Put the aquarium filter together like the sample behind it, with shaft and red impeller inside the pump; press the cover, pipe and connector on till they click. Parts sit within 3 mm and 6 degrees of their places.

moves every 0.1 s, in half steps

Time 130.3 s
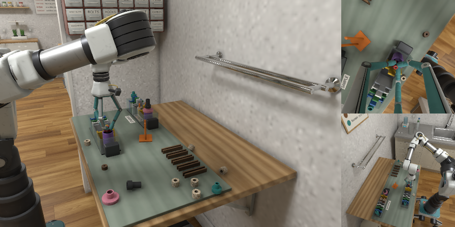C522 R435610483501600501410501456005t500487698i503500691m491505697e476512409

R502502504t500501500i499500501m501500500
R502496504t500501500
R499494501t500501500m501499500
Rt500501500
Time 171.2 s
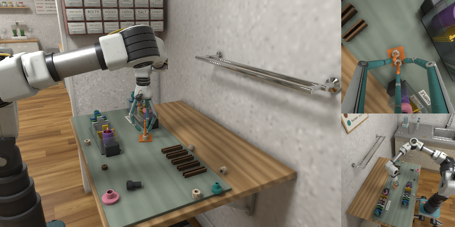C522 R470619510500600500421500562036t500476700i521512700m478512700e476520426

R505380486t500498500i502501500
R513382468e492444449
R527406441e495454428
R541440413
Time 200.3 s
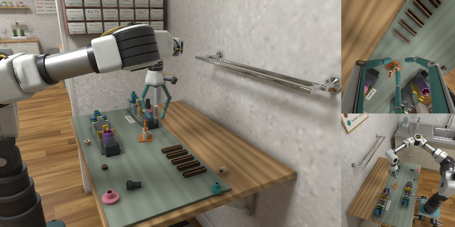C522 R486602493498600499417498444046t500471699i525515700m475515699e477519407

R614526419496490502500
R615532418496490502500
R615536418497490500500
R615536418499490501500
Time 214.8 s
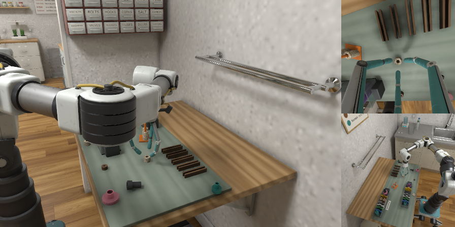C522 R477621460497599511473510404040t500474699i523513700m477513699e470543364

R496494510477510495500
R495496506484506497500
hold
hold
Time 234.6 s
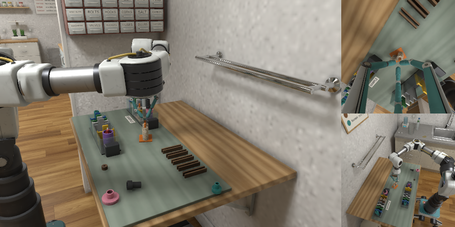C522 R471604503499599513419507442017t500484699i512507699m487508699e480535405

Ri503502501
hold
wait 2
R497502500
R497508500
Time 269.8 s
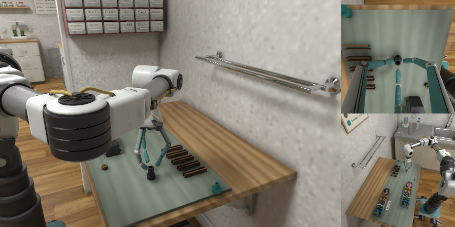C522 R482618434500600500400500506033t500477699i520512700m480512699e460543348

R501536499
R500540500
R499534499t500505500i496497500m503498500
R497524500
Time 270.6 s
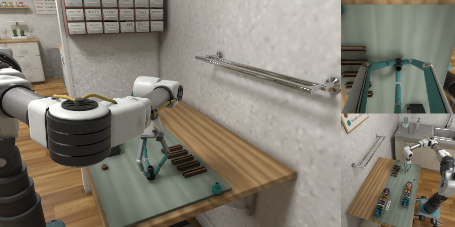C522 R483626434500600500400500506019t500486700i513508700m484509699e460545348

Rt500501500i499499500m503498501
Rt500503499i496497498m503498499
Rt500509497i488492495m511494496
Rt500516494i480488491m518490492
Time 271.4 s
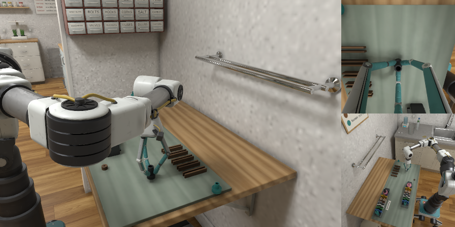C522 R483625434500600500400500506014t500487699i510507699m487508699e460545348

R485456513
R468448533
R446446556e527482538
R427446577e540480558
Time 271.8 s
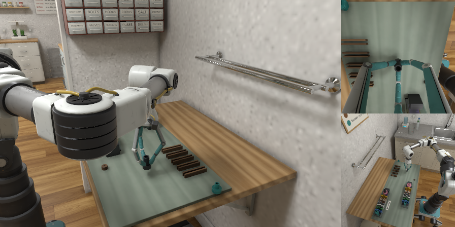C522 R477618439500600500400500506015t500487699i510507699m487508699e462543351

R416446589e546478571
R410446594
R407446597
R406446598
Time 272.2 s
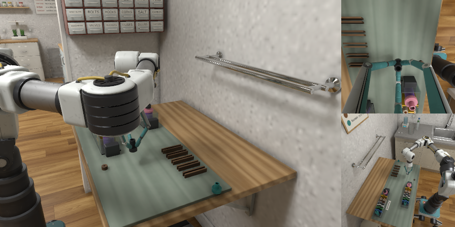C522 R463609455501600500400501506014t500487699i510507699m487508699e470540365

R404446599i482486491m518487492
R404448599e538468619
R404448597
R410448594
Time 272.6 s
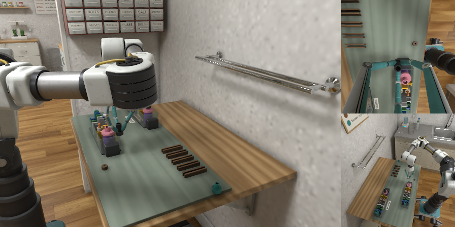C522 R448601471501600500400501506014t500487699i510507699m486508699e478535385

R415452588
R424460577
R437474564
R454494545
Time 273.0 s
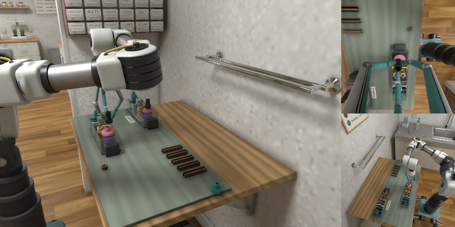C522 R437595483500600500400500506014t500487699i510507699m486508699e480530405

R472512528
R485518513
R492514506i483485492
R496508502
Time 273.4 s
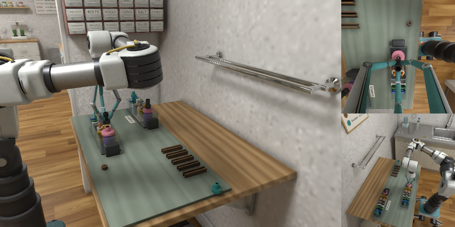C522 R434598485500600500400500506014t500487699i510507699m487508699e480530410

hold
hold
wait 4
R499500499
R500502494
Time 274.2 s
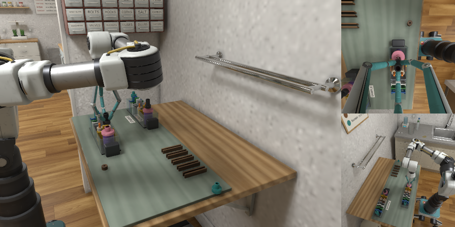C522 R434598485500600500400500506014t500487699i511507699m487508699e480531410

R502508489
R504514487499500501500
R502520489
R500524494
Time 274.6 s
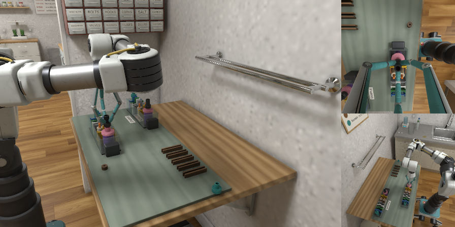C522 R435600483499600500400500506014t500487699i511507699m487508699e480532407

R499520499
R497514500
hold
hold
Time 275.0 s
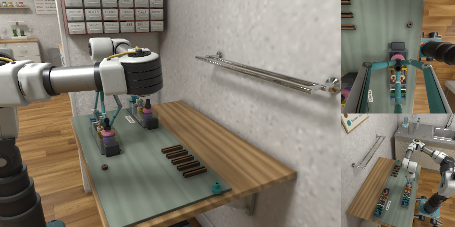C522 R435603483499600500400499506014t500487699i511507699m487508699e480534407

hold
hold
R497500503
R497502503i483485492m518487492
R497508503
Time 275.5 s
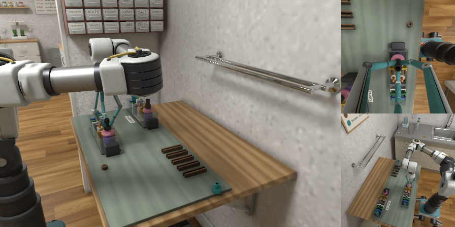C522 R435603483499600500400499506014t500487699i511507699m487507699e480534407

R497514500
R497520500
R499524501
R500526500i480489492m518490493
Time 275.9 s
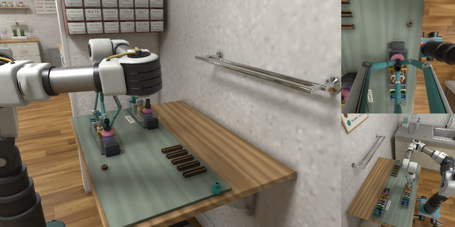C522 R435604483499600500400499506014t500486699i511506698m487507698e480535407

hold
R500524500
hold
hold
R499512501t500508497i490494497m509495497
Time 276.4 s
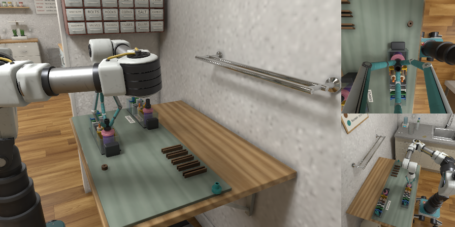C522 R435604483499600500400499506014t500487699i510506698m487507698e480535407

R499500501t500499500i500500501m500500501
R497496500i501500500m499500500
R497494500t500498500i501501500m499501500
R497494500t500498500i502501500m498501500
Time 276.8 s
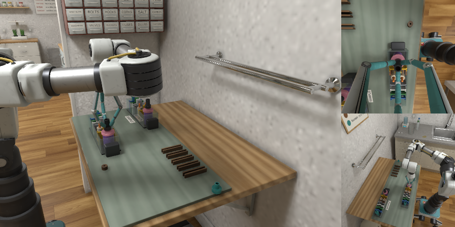C522 R435604483499600499400499506019t500485699i512508698m485508698e480535407

R497494500t500498500i502501500m498501500
Rt500495500i506503500m495503500
Rt500495501i506503501m496503501
Rt500496501m498502501
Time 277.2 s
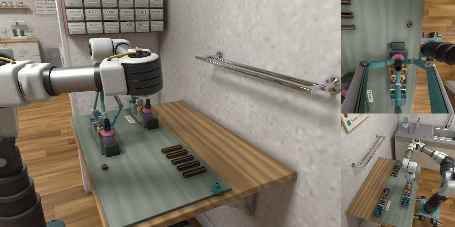C522 R435603483499600500400499506029t500480699i517510698m481511698e480534407

Rt500498501m500500501
R497496500
R497492500t500499500i501500500
R497478500
R499458501
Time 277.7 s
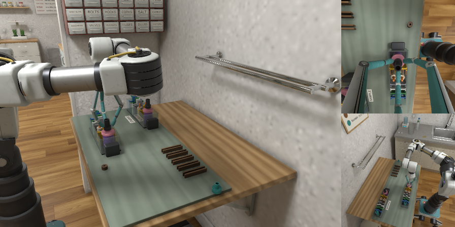C522 R435602483499600500400499506032t500477700i519511699m481511699e480534407

R507434495t500501500i499500500e496462480
R521416486i499500500
R544418470
R570440453
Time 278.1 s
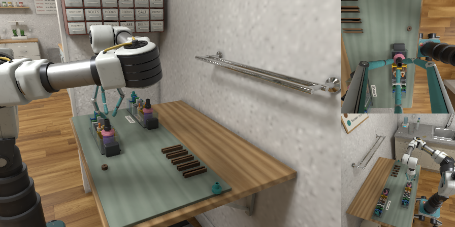C522 R438591481499600500400499506031t500478700i519511699m481511699e479527403

R595472437
R610502427
R617520422
R618530421
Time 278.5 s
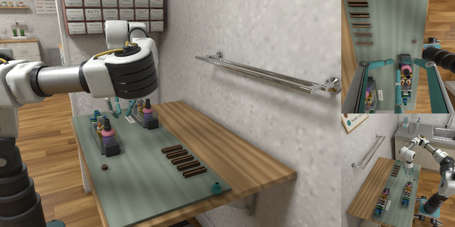C522 R455589470499600500400499506031t500478700i519511699m481511699e477530386

R618534421
R618534421
R619534422500500497500e468522414
R619534422e468518425
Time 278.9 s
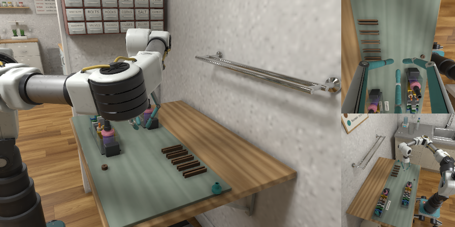C522 R475595457499600500400499506031t500478700i519511699m481511699e473535370

R619534422e470516435
R619534422
R619534422
R619534419
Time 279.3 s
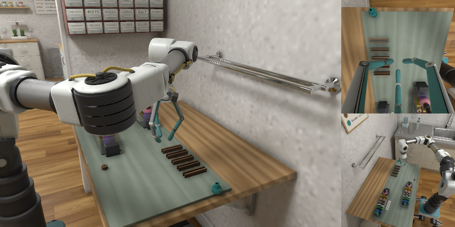C522 R495600445499600500400499506031t500478700i519511699m481511699e468538361

R619534419
R619534419
R618534421
R617532422
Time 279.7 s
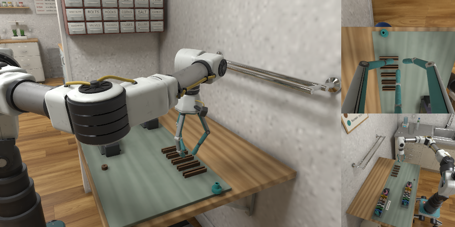C522 R515606431499600500400499506031t500478700i519511699m481511699e466540357

R610532427
R600532434e509508514
R580534448e509506517
R554538465
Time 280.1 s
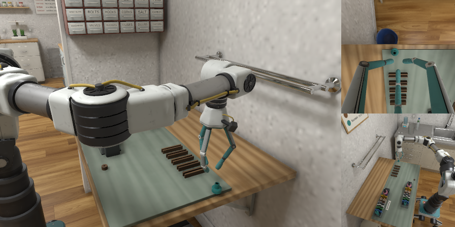C522 R532612420499600500400499506031t500478700i519511699m481511699e467542359

R527534482
R510526492
R501514499
hold
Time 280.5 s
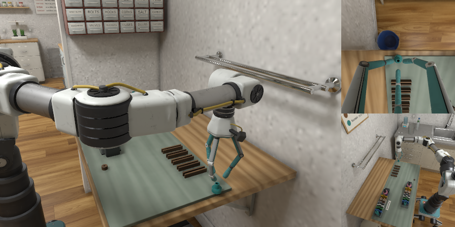C522 R536617418499600500400499506031t500478700i519511699m481511699e468543360

hold
hold
R497500500
R497506500
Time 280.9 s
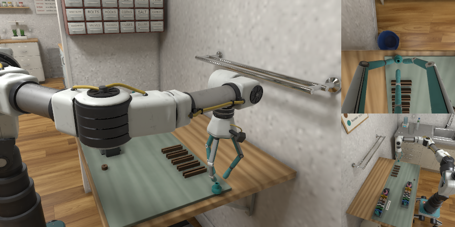C522 R536618418500600500400500506031t500478700i519511699m481511699e468543360

R499518499
R500532497
R499540499
R499540499t500503500i498499500m502499500
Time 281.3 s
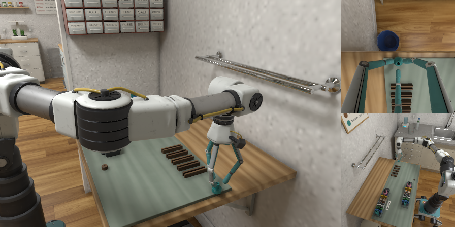C522 R537623417500600500400500506031t500478700i519511699m481511699e468545360

R497528500t500505500i497498500m504498500
R497516500t500505500i497498500
Rt500505500i497498500m504498500
Rt500505500i497498500m504498500
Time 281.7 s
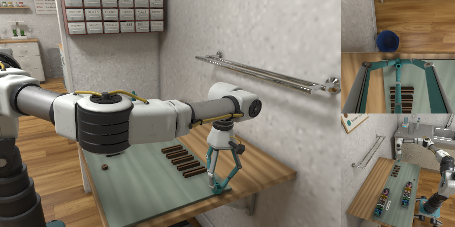C522 R537627417500600500400500506020t500485700i515509699m485509699e468546360

R496498502t500505500i497498500m504498500
Rt500505500i497498500m504498500
Rt500501500i497498500m503498500
R499498501i496498500m499500500
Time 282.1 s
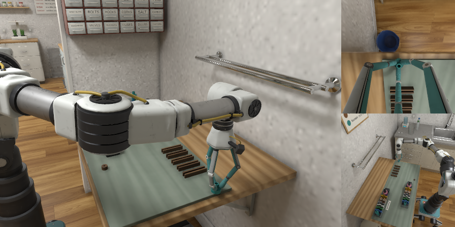C522 R537627417500600500400500506014t500488700i512507699m488508700e468546360

Rt500505498i496498498m504497498
Rt500510496i491495496m510494496
R497496500t500510497i490494496m512493496
R497492500t500510497i489493496m513492495
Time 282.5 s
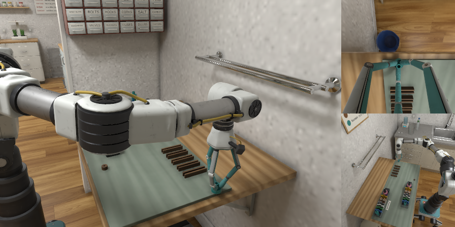C522 R537627417500600500400500506010t500491699i511506699m488507699e468546360

R494480503i488493495m514492495
R489464509i488493495m514491494
R473456524t500510496i487493495m515491494
R450458543
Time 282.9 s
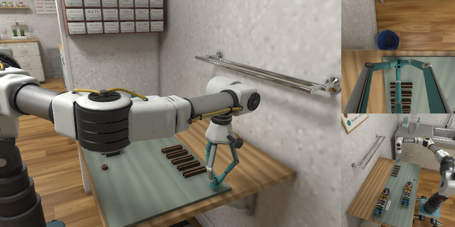C522 R535622419500600500400500506010t500491699i510506698m489507699e468545360

R427466566m516491494
R409470582i486493495
R398474594t500510496m517490493
R393474597t500511496i485493494e511492518
